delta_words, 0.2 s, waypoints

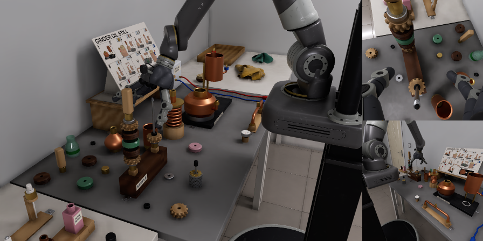R -125 477 1004, -38 84 -38, -76 -5 65, 111, tips 0 -72 176, 30 125 157, 0 63 178, -30 124 157. Base. Camera 1477, 0 44 90, 100 0 0

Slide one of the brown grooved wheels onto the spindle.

R left 26 up 8 near 3 tipaway 4 cw 6 tipright 4 close 18t500508499i500500500m500488500r500500500 B500500500
